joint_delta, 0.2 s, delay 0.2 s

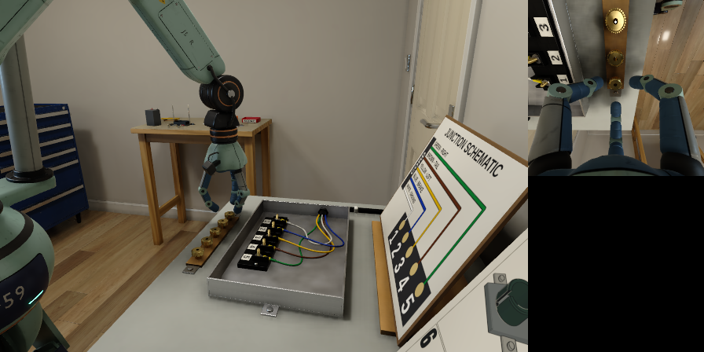R joints -41 32 108 -8 34 -103, 347 318 42, 0 1 -100, -87 49 0, 44, tips 0 -29 146, 26 15 146, -27 15 146. Torso joints 290. Base. Camera 622 -348 343, -26 91 -31, 96 26 -3

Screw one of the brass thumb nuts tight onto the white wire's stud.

R501519501496479504491t500506499i494496499m505497499
